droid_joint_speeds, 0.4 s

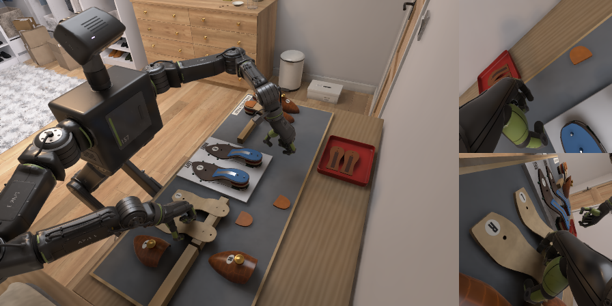R joints 81 68 -95 128 79 -37 -42, 400 -156 31, 45 2 -89, -6 100 -1, 37, tips 15 11 116, 15 83 117, 7 44 71, -10 41 63, -22 40 57. L joints 94 48 -92 94 76 -75 47, 542 232 92, -24 1 -97, -97 1 24, 27, tips 16 -18 106, 16 -76 108, 6 -44 74, -9 -40 66, -22 -39 59. Torso joints 327. Base. Camera 757 -474 775, -37 62 -69, 88 47 -5

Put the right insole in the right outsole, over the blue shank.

[0.01, 0.01, 0.00, 0.01, 0.01, -0.01, 0.00, 0.58, 0.000, -0.003, 0.000, 0.000, 0.003, 0.000, 0.000, 0.000, 0.000, 0.000, 0.000, 0.006, 0.000, 0.000, 0.003, 0.00, 0.00, 0.00, 0.00, 0.00, 0.00, 0.00, 0.72, 0.000, 0.000, 0.000, 0.000, 0.000, 0.000, 0.000, 0.000, 0.000, 0.000, 0.000, 0.000, 0.000, 0.000, 0.000, 0.000, 0.000, 0.000, 0.000]
